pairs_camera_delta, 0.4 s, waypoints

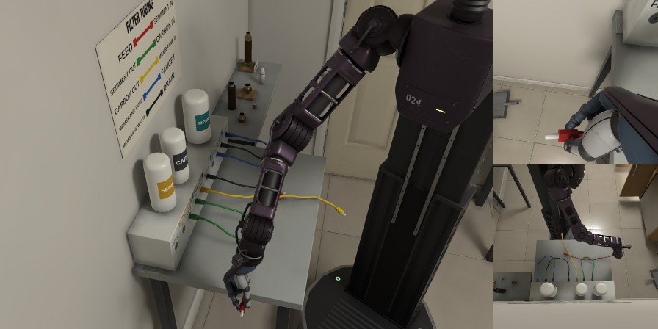R -12 336 1067, 24 97 2, -71 16 68, 2, tips 8 28 104, 17 48 106, 5 38 52, -8 36 47, -18 35 42. Base. Camera 1851, 0 -75 -67

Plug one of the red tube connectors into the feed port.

position x=-40 y=-42 z=+17 rotation rx=-2.3 ry=+18.4 rz=+13.3 grip=-2 thumb thumb_x=+6 thumb_y=+15 thumb_z=-5 index index_x=-1 index_y=-15 index_z=-6 middle middle_x=+0 middle_y=+0 middle_z=+0 ring ring_x=+0 ring_y=-1 ring_z=+0 little little_x=+0 little_y=-1 little_z=+1 | base forward=+0 left=+0 turn_left=+0.0
